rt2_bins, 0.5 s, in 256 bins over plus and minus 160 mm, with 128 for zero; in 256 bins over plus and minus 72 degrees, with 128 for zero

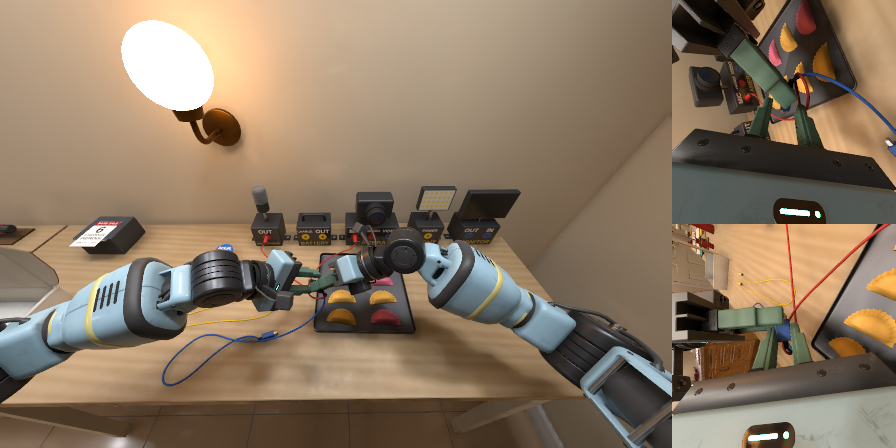R 453 36 945, 3 79 -62, 52 -54 -66, 19. L 464 58 945, 42 -63 -66, -47 47 -75, 32. Base. Head 0 41. Camera 166 0 1382, 75 0 -66, 0 -100 0

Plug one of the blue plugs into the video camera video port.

0 137 114 126 123 126 123 255 112 163 152 136 124 122 181 128 128 128 128 128
